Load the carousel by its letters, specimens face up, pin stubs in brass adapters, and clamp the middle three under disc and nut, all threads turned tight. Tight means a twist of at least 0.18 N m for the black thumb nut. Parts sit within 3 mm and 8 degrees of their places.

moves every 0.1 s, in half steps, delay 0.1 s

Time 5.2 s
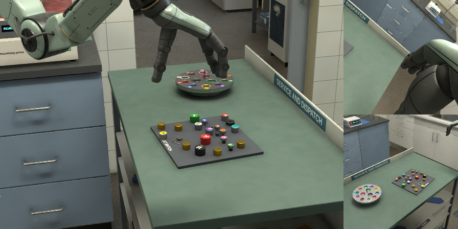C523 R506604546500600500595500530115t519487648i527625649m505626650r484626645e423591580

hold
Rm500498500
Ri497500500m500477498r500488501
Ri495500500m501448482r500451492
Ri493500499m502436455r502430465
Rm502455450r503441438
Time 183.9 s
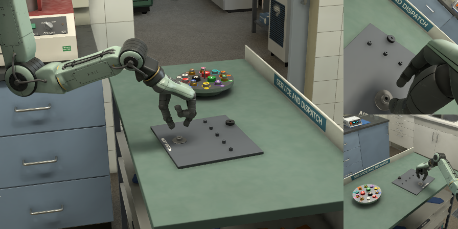C523 R500674634502600500597498525012t519534648i521579650m508553590r487548580e390637641

hold
Rt500495502i499507502
Rt500481503i498522503
Rt500465502i498534501
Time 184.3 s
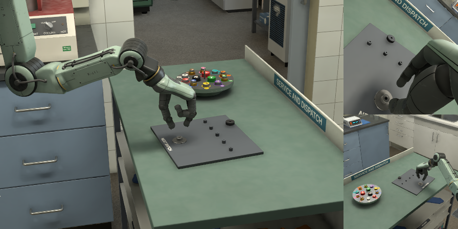C523 R500674634502600500597498524018t519531650i520583651m508553590r487548580e390637641

Rt501462498i500533497
Rt501472496i501524495
hold
hold
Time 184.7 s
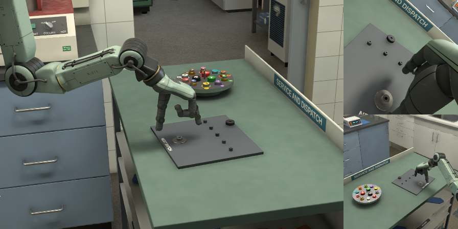C523 R500674634502600500597498524078t520491649i520622649m508553590r487548580e390637641

hold
Rt500499500
hold
hold
hold
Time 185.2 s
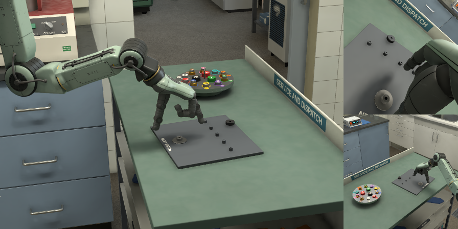C523 R500674634502600500597498524083t520487647i520625648m508553590r487548580e390637641

hold
R500504500t500505501i500490502
R500510500t500509501i500487502
R500512500t500511501i500486501
R501510502t500510500i500488500
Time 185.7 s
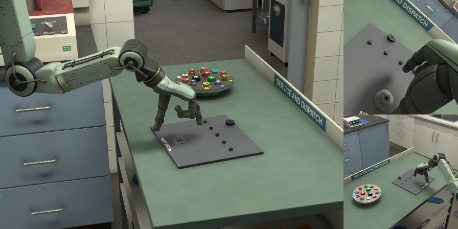C523 R500675634502600500597498525072t520493648i520614650m508553590r487548580e390637641

R501510502t500507500i500489499
R500512500t500504498i500489493
R500512500t499503499i500490488
R500510500t499506500i501491484
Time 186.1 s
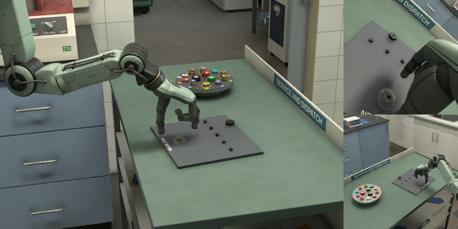C523 R500678634502600500597498525053t520503649i520598646m508553590r487548580e389637642

R500510500t500508499i501494489
R500510500t500509495i501496493
R500510500t501510487i501497497
R500512500t502511482
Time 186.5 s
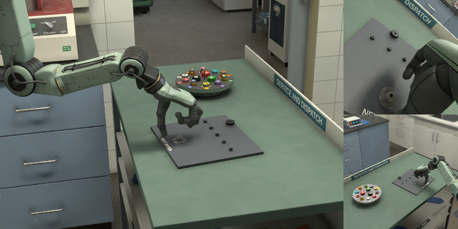C523 R500680634502600500597498524039t520513646i522589631m508553590r487548580e389637642

R500512500t502510486
R500510500t499501503i500497500m500500499r500500499
R501510502t499497503i500500501m499500500r500500501
R501510502t501502496i500501500m499500500
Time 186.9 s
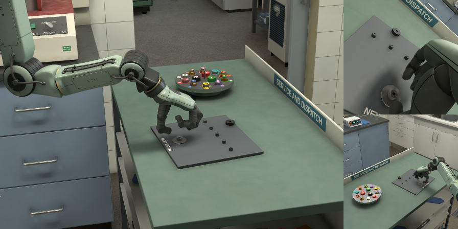C523 R500682634502600500597498524029t521522635i522586630m508553589r487548579e389637642

R500510500t500503496i500499499m500500499r499500500
R500510500t500500497i500501500m501500500r500500499
R498506501t501501497
R498502501t500501499i500498500
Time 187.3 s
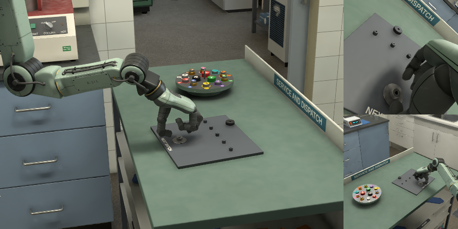C523 R501685634502600500597498524028t521523631i522587630m508553589r486548579e388637642

Rt501505499i501494498m500500496r500500497
Rt500507498i501493498r500500496
R500502500t500500499i499503501m500500501r500500501
R500510500r500500503
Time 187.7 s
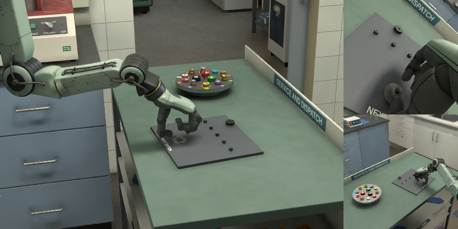C523 R500685634502600500597498524019t522529629i523582629m508553586r487548576e388637642

R502520499i499505501
R502522499
R499518498
R499512498
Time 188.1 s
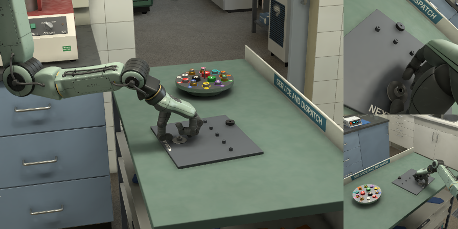C523 R501689634502600500597498524026t522525629i522588630m508553589r487548580e388637642

R500508500
hold
hold
Rt500504500i500497500
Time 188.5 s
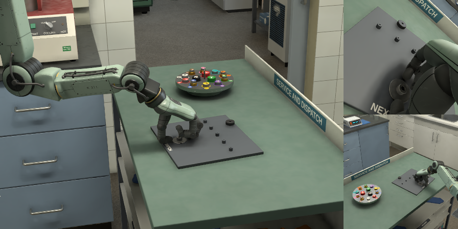C523 R501690634502600500597498524026t522525629i522587630m508553589r487548580e388637642

Rt501505500i501495500
hold
Rt500503500i500496500
Rt500500499i500499500
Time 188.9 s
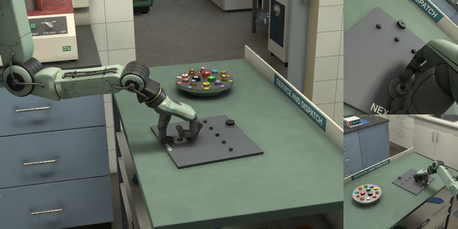C523 R501690634502600500597498524021t522528629i523584630m508553589r487548580e388637642

Rt500503499i500496499m500500497r500500497
Rt501506498i501493498m500500496r500500496
hold
Rt501507498i501492498m500500496r500500497
Rm500500496r500500497
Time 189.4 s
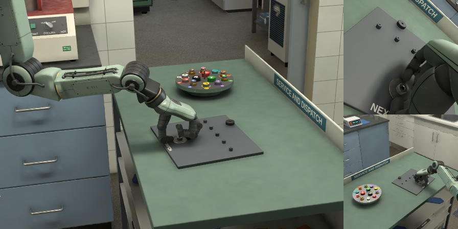C523 R501690634502600500597498524021t523528629i523584630m508553585r487548575e388637642

R498500501m500500496r500500497
R498494501m500500496r500501497
R499476503m500500496r500501497
R503450508
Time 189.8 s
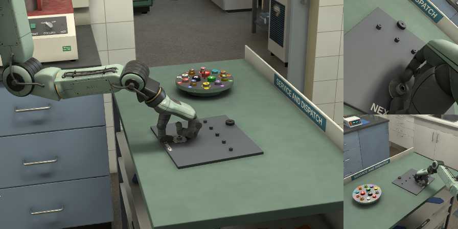C523 R500688634502600500597498524021t523528629i523583631m508553579r487549571e388638642

R508432526m500501497r500501497
R512426552
R517436577500498500500
R521452594500494500500t499507498r500502499
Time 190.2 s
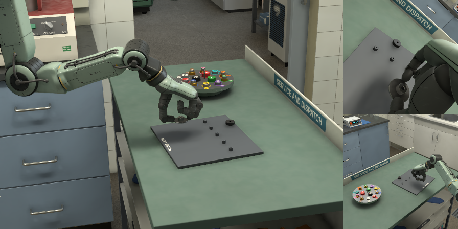C523 R503673645502600500597498525021t523528629i523584631m508554576r487550568e391637642

R523466600501492502500
R525476603503492501500
R523484604502490499500
R524490606502490499500
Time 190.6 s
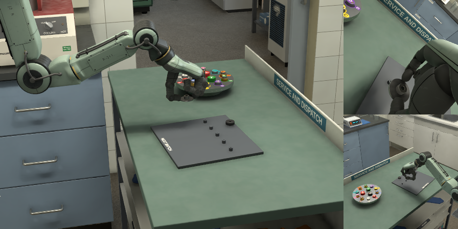C523 R508667668502600500595498531021t522528629i523584631m508554576r487552568e398636645

R524496606503490501500
R524498606502490499500
R524498606502490499500
R522500607502490499500
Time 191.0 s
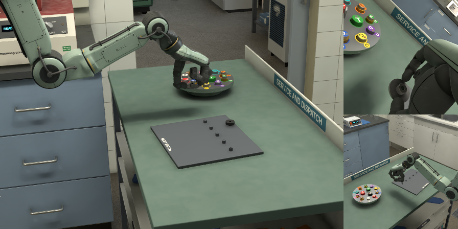C523 R513666692502600500592498538021t522528629i523584631m508554576r487552568e407634651

R522500607502492499500
R524500606502492499500
R524500606502490499500
R523502604502490499500
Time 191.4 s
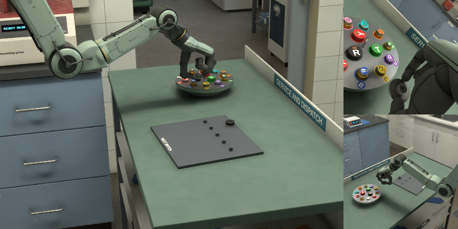C523 R518666716502600500590498544021t522528629i523584631m508554576r487552568e417630661

R525502603502492499500
R525504603502492499500
R521508591502492499500
R517512566
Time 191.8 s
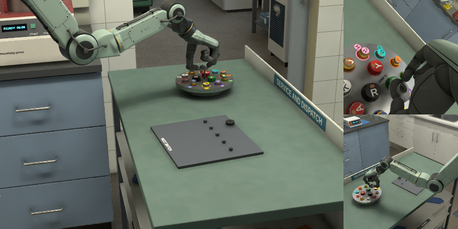C523 R523668738501600501587499550021t522528629i523584631m508554576r487552568e427622673

R510512537
R503506512
hold
hold
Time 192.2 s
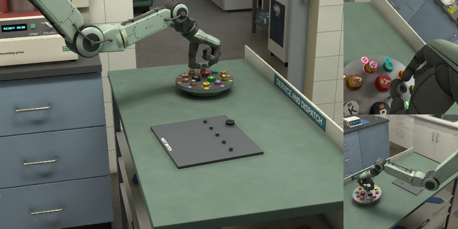C523 R524669744502600501586498550021t522528629i523584631m508554576r487552568e429620676

hold
hold
hold
R502504499
